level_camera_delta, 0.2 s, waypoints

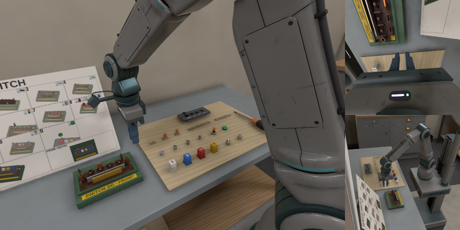R -134 341 466, 0 100 -1, -48 1 88, 15. Camera 1270, -2 49 87, 100 4 0

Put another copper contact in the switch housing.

R541501536500500500500
